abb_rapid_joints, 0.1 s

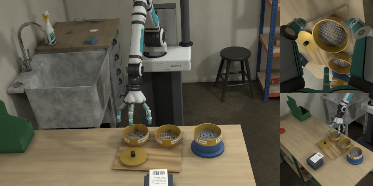R joints 6 24 117 1 17 -109, 614 -54 937, 37 -3 -93, -19 98 -11, 147, tips 0 -82 146, 78 -25 147, 48 66 147, -48 66 147, -78 -25 147. Torso joints 686. Camera 2087 262 1972, -85 -16 -51, -13 99 -10
MoveAbsJ [5.8,23.6,117.3,1.2,17.4,-109.1], vmax, fine, tool0;
g_MoveTo 147.5;
Set_thumb [0.0,-81.6,146.4];
Set_index [77.8,-25.1,146.7];
Set_middle [48.4,66.4,146.7];
Set_ring [-47.8,66.0,146.6];
Set_little [-78.1,-25.2,146.6];
Set_torso [685.5];

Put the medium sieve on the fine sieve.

MoveAbsJ [5.7,29.0,112.7,0.2,20.1,-108.1], vmax, fine, tool0;
g_MoveTo 147.1;
Set_thumb [0.0,-81.7,146.4];
Set_index [76.9,-25.0,146.6];
Set_middle [48.1,65.6,146.6];
Set_ring [-48.4,65.9,147.4];
Set_little [-78.8,-25.4,146.5];
